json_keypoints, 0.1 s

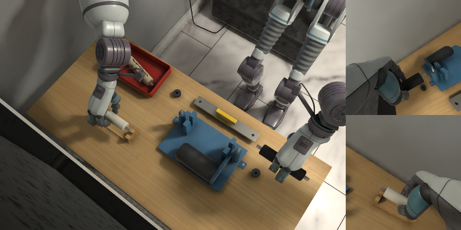R 763 -311 88, 1 1 -100, 100 -1 1, 27, tips 22 35 153, 29 82 154, 5 83 154. L 597 231 172, 0 0 -100, -100 1 0, 28, tips 21 -33 153, 29 -81 154, 6 -82 155. Base. Camera 948 181 1142, -27 -28 -92, -60 80 -7
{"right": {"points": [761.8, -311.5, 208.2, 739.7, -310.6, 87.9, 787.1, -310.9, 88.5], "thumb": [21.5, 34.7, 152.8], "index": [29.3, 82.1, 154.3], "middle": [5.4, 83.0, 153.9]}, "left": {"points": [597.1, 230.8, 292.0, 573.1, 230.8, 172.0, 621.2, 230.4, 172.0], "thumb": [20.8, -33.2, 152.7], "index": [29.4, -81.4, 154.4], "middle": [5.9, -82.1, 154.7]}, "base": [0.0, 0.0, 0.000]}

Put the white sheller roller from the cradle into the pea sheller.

{"right": {"points": [751.2, -289.9, 256.2, 736.4, -289.1, 136.0, 769.1, -289.3, 136.4], "thumb": [23.5, 59.7, 144.8], "index": [29.3, 65.1, 149.3], "middle": [6.4, 75.0, 150.9]}, "left": {"points": [596.5, 231.0, 292.8, 579.9, 231.0, 172.8, 613.3, 230.8, 172.8], "thumb": [22.8, -55.2, 146.7], "index": [29.4, -68.4, 150.4], "middle": [6.5, -74.4, 152.0]}, "base": [0.0, 0.1, 0.000]}
